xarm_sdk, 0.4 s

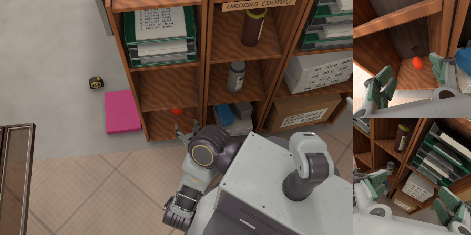R 472 -75 966, 55 70 -46, 83 -53 18, 112. L 311 520 343, 59 68 -43, 75 -66 -1, 88. Camera -321 93 2007, 35 27 -90, 53 -85 -4
right.set_servo_cartesian([471.9, -74.8, 965.6, 158.2, -60.5, 76.2])
right.set_gripper_position(849)
left.set_servo_cartesian([310.6, 520.2, 343.4, -178.8, -64.2, 47.5])
left.set_gripper_position(665)

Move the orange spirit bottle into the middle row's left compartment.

right.set_servo_cartesian([471.6, -75.1, 926.8, 158.2, -60.5, 76.3])
left.set_servo_cartesian([310.7, 520.0, 303.6, -178.8, -64.2, 47.5])
